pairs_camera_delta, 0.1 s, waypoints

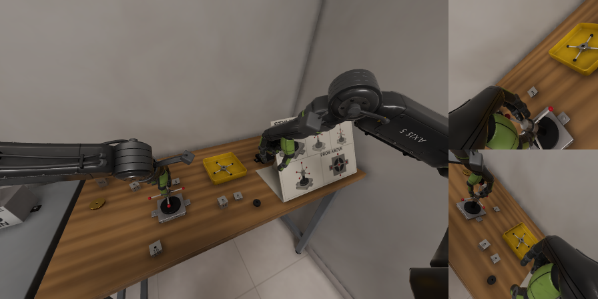R 133 35 421, 1 83 56, -68 -41 61, 20, tips 15 22 124, 15 72 126, 6 43 74, -10 40 66, -21 39 59. L -187 126 490, 1 83 56, 27 54 -80, 22, tips 15 -28 124, 24 -65 125, 6 -65 125, -10 -40 64, -21 -40 57. Base. Camera 1342, 0 -83 -56

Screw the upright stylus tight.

R: position x=+0 y=+0 z=+0 rotation rx=-0.2 ry=-0.3 rz=+0.1 grip=+1 thumb thumb_x=+0 thumb_y=+0 thumb_z=+0 index index_x=+0 index_y=+1 index_z=+0 middle middle_x=+0 middle_y=+0 middle_z=+0 ring ring_x=+0 ring_y=+0 ring_z=+0 little little_x=+0 little_y=+0 little_z=+0 | L: position x=+1 y=-1 z=+1 rotation rx=-0.2 ry=-33.2 rz=-22.3 grip=+1 thumb thumb_x=+0 thumb_y=+0 thumb_z=+0 index index_x=+0 index_y=+0 index_z=+0 middle middle_x=+0 middle_y=+1 middle_z=+0 ring ring_x=+0 ring_y=+0 ring_z=+2 little little_x=+0 little_y=+0 little_z=+2 | base forward=+0 left=+0 turn_left=+0.0
